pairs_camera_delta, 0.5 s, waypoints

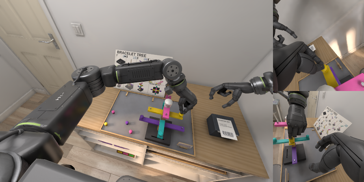R 343 43 469, -41 79 45, -57 -61 55, 41, tips 12 12 104, 20 66 105, 6 66 105, -8 34 55, -18 33 50. L 201 88 479, -6 82 57, -96 -20 18, 0, tips 13 -34 104, 15 -43 105, 5 -37 58, -8 -35 51, -18 -33 46. Base. Camera 674, 0 -67 -74

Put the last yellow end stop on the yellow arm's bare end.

R: position x=+0 y=+0 z=+0 grip=-1 thumb thumb_x=+0 thumb_y=-1 thumb_z=+0 middle middle_x=+0 middle_y=+1 middle_z=+0 little little_x=+0 little_y=+0 little_z=+0 | L: position x=-12 y=-94 z=+23 rotation rx=+1.8 ry=-15.0 rz=-12.3 grip=+23 thumb thumb_x=+0 thumb_y=+19 thumb_z=+0 index index_x=-2 index_y=-23 index_z=+1 middle middle_x=+0 middle_y=+0 middle_z=+4 ring ring_x=+0 ring_y=+2 ring_z=+3 little little_x=+1 little_y=+0 little_z=+2 | base forward=+0 left=+0 turn_left=+0.0
